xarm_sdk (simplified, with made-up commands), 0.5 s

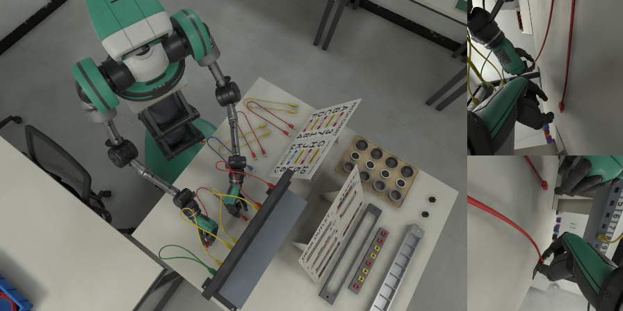R 707 -176 47, 62 -52 -58, 65 76 1, 2, tips 15 34 124, 16 57 126, 7 45 63, -10 43 56, -22 41 51. L 683 9 49, 81 9 -58, -10 99 1, 15, tips 15 -25 124, 15 -68 126, 7 -43 74, -10 -40 66, -22 -39 60. Base. Camera 854 -144 1310, -30 20 -93, 57 82 0
right.set_servo_cartesian([707.2, -176.1, 47.5, 178.8, 54.2, 138.8])
right.set_gripper_position(16)
right.move_thumb(15.1, 34.1, 124.2)
right.move_index(15.8, 57.2, 125.6)
right.move_middle(6.8, 44.8, 62.8)
right.move_ring(-9.8, 42.6, 56.1)
right.move_little(-21.6, 41.4, 51.0)
left.set_servo_cartesian([683.3, 8.7, 48.9, 179.5, 54.5, -174.6])
left.set_gripper_position(136)
left.move_thumb(14.8, -25.3, 124.3)
left.move_index(15.2, -68.0, 125.5)
left.move_middle(6.7, -43.2, 73.8)
left.move_ring(-10.1, -40.0, 65.9)
left.move_little(-21.7, -38.7, 59.6)
base.move(0.0, 0.0, 0.0)

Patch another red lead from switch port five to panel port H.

right.set_servo_cartesian([707.2, -176.1, 47.5, 178.8, 54.2, 138.9])
right.set_gripper_position(5)
right.move_thumb(17.1, 52.6, 117.7)
right.move_index(18.8, 39.0, 117.9)
right.move_middle(6.7, 44.8, 62.8)
right.move_ring(-10.0, 42.8, 56.0)
right.move_little(-21.2, 41.4, 50.9)
left.set_servo_cartesian([697.7, 9.1, 33.6, 179.7, 54.4, -169.8])
left.set_gripper_position(138)
left.move_thumb(14.7, -25.8, 124.2)
left.move_index(15.0, -67.8, 125.5)
left.move_middle(6.6, -43.5, 73.2)
left.move_ring(-10.2, -40.1, 65.6)
left.move_little(-21.5, -38.7, 59.6)
base.move(0.0, 0.1, 0.0)
